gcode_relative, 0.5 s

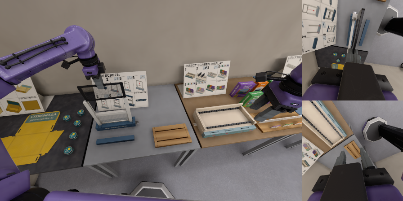R 400 -387 417, 1 9 -100, -98 21 1, 46. L 528 275 404, 0 0 -100, -98 -20 0, 4. Base. Camera 128 5 768, 66 4 -75, 6 -100 0

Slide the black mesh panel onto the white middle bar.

T2 G91 G1 X2.7 Y4.6 Z-1.5 A0.0 B0.0 C0.0 S0.0
